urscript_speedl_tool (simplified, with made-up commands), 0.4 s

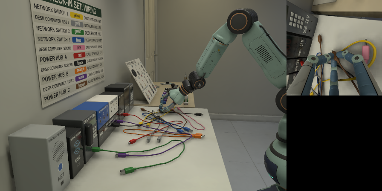R 102 358 1245, -68 68 27, 63 74 -25, 7, tips 0 -9 145, 13 7 146, -10 5 147. Base. Camera 381, 0 22 98, 100 1 0

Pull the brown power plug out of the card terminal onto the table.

speedl(in_tool([0.000, 0.006, 0.005, -0.02, -0.01, 0.00]), a=5)
rq_move(255)
set_thumb([0.003, -0.004, -0.001])
set_index([0.028, 0.008, 0.015])
set_middle([-0.033, 0.003, 0.018])
set_base([0.000, 0.000, 0.000])
